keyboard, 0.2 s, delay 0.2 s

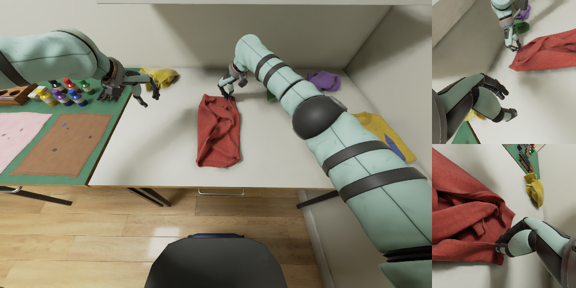R 54 412 495, 24 97 1, -89 22 41, 0, tips 13 34 105, 18 44 106, 3 40 104. L -213 320 370, 0 100 0, -56 0 -83, 31, tips 12 -18 105, 18 -61 105, 4 -61 105. Base. Head 0 41. Camera 1222, 0 85 53, 100 0 0

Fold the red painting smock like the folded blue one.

R> z35 thumb 0 1 0 index 0 -1 -1 middle 0 2 -1
